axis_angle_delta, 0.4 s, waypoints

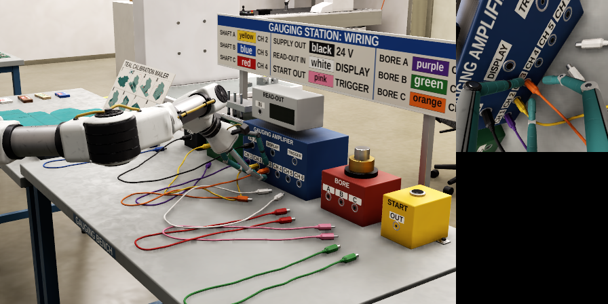R 847 -173 896, 74 12 -67, -66 -11 -75, 40, tips 0 -22 198, 25 14 199, -24 14 199. Base. Camera 98 -1699 1447, 38 88 -28, 92 -39 -1

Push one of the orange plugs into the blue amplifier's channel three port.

position: -1.1 -0.2 1.8; rotation: 0.09 0.50 -0.86 1.2; gripper: 5.0; thumb: 0.0 -1.5 0.3; index: 0.0 0.0 0.0; middle: 0.0 0.0 0.0
base: 0.0 0.0 0.0
